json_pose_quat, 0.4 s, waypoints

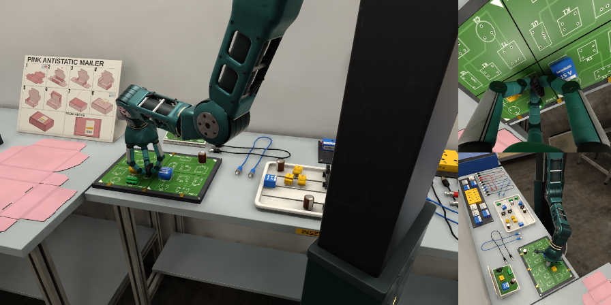R 513 13 37, -3 -3 -100, -86 51 1, 11, tips 0 -13 151, 14 8 152, -11 7 151. Base. Camera -211 431 534, 60 -64 -49, -73 -68 -1
{"arm": {"position": [0.513, 0.013, 0.037], "rotation": [0.021, 0.497, -0.867, 0.005], "gripper": 0.011, "thumb": [0.000, -0.013, 0.151], "index": [0.014, 0.008, 0.152], "middle": [-0.011, 0.007, 0.151]}, "base": [0.000, 0.000, 0.000]}

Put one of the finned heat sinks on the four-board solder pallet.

{"arm": {"position": [0.513, 0.014, 0.036], "rotation": [0.023, 0.497, -0.868, 0.009], "gripper": 0.013, "thumb": [0.000, -0.014, 0.151], "index": [0.015, 0.008, 0.152], "middle": [-0.012, 0.008, 0.151]}, "base": [0.000, 0.000, -0.001]}
